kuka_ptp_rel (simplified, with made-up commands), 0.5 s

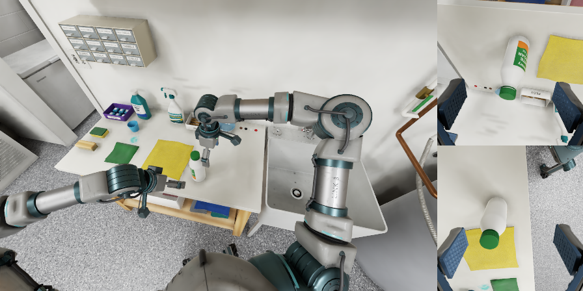R joints 136 26 -120 101 -52 78 4, 442 -97 1180, 0 0 -100, -83 55 0, 96. L joints 113 47 -96 133 -89 64 -121, 392 69 1135, 31 -38 -87, 52 83 -18, 96. Torso joints 408. Base. Head -16 51. Camera 70 -21 1706, 60 -17 -78, -27 -96 0

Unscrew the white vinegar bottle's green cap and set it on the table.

R: PTP_REL {A1 -2.24, A2 -8.39, A3 -6.46, A4 -9.26, A5 3.69, A6 -5.28, A7 46.53}
L: PTP_REL {A1 -13.30, A2 2.62, A3 -5.05, A4 -3.64, A5 -18.55, A6 -19.28, A7 -14.91}
SET_torso({t1 -1.6})
